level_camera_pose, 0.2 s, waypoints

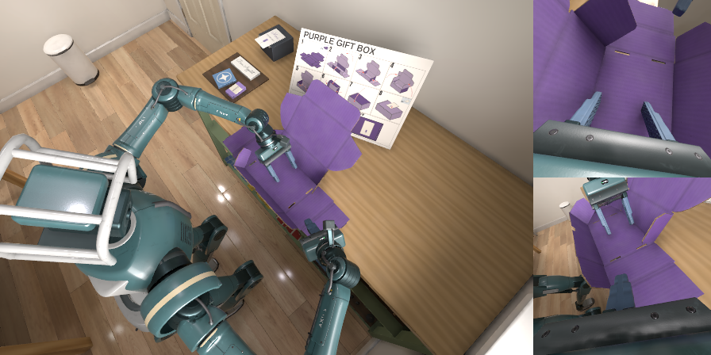R 41 806 243, -31 58 75, 92 1 38, 0. L -27 840 443, 36 81 -45, -78 0 -62, 70. Base. Camera 1698, -10 89 45, 99 11 0
R510701311469558575592501538000 L493710361536581455422500438070 B500500500

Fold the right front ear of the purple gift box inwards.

R504702301471561574593501536000 L493713361536582456422501438070
